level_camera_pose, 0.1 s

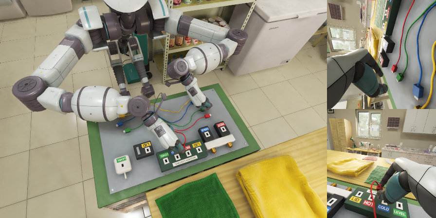R 112 722 264, 56 82 -9, 30 -31 -90, 3, tips 21 43 153, 24 77 155, 9 55 78. L 270 752 521, 70 68 21, -28 0 96, 14, tips 22 -34 153, 23 -82 154, 9 -55 93. Base. Camera 840, 4 85 53, 100 -5 0
R528680316556582491530469410003t500500500i500500500m500500500 L567688380570568521472500596014t500500500i500500500m500500500 B500500500

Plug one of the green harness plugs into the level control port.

R535686314564576510530487406000t501510498i501491498 L566690379570568521472500596014
